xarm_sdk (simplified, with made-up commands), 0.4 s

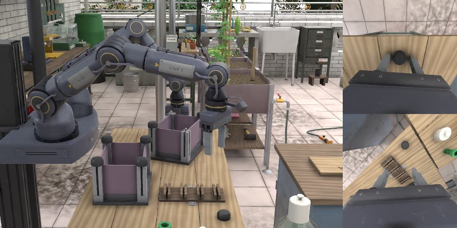R 618 -419 207, 0 0 -100, -59 -81 0, 66. L 513 295 18, 0 0 -100, 99 -11 0, 54. Base. Camera 486 -1600 673, 0 96 -29, 100 0 0
right.set_servo_cartesian([617.6, -418.5, 206.7, -180.0, -0.1, -36.2])
right.set_gripper_position(511)
left.set_servo_cartesian([512.6, 294.6, 18.2, -179.9, -0.2, 83.6])
left.set_gripper_position(416)
base.move(0.0, 0.0, 0.0)

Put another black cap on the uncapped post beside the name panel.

right.set_servo_cartesian([617.2, -418.6, 206.9, -180.0, -0.1, -36.2])
left.set_servo_cartesian([512.3, 293.9, 14.8, -179.8, -0.3, 83.6])
left.set_gripper_position(107)
base.move(0.1, -0.1, 0.0)
